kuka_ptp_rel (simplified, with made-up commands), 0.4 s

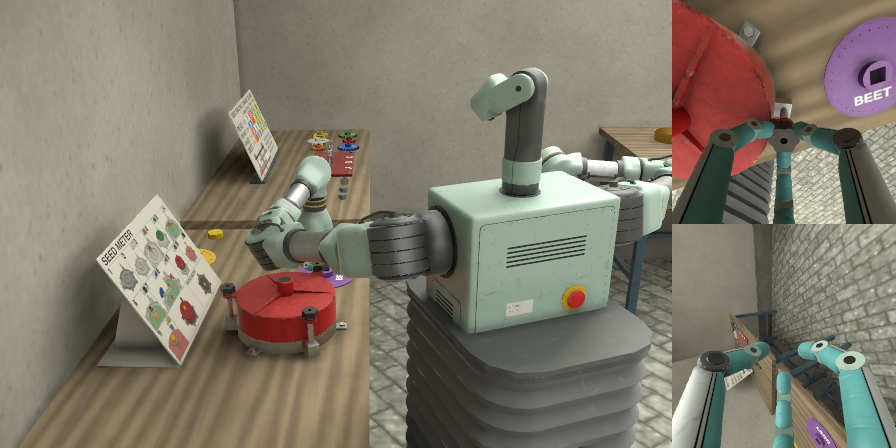R joints 80 66 -79 130 65 -100 -39, 557 -354 235, 79 -21 -58, -35 61 -71, 38, tips 0 -27 147, 23 14 146, -23 13 146. L joints 71 29 -58 77 119 -136 -101, 587 216 116, 0 0 -100, 98 -21 0, 25, tips 0 20 145, 17 -10 145, -19 -11 146. Torso joints 376. Base. Camera -939 618 844, 89 -27 -37, -30 -95 -3

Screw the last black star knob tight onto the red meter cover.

R: PTP_REL {A1 0.18, A2 -0.04, A3 0.06, A4 0.02, A5 0.28, A6 -0.19, A7 0.01}
R: GRIP(37.5)
L: PTP_REL {A1 -0.52, A2 -0.42, A3 1.25, A4 -0.11, A5 0.65, A6 -2.10, A7 -6.55}
L: GRIP(29.1)
L: SET_thumb({thumb_x 0.0, thumb_y 23.7, thumb_z 11.2})
L: SET_index({index_x 28.0, index_y -15.6, index_z 17.3})
L: SET_middle({middle_x -28.6, middle_y -18.3, middle_z 18.2})
SET_torso({t1 -1.2})
